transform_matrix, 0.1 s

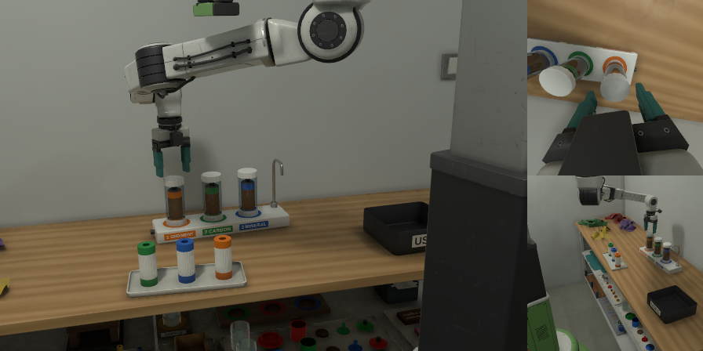R 898 139 202, 0 0 -100, -14 99 0, 72. Base. Camera -515 594 613, 85 -45 -28, -47 -88 -2
matrix: -0.990 -0.139 0.000 0.898 -0.139 0.990 -0.001 0.139 0.000 -0.001 -1.000 0.202; gripper: 0.072
base: 0.000 0.000 0.000

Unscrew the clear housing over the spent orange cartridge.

matrix: -0.992 -0.127 0.000 0.899 -0.127 0.992 -0.001 0.140 0.000 -0.001 -1.000 0.174
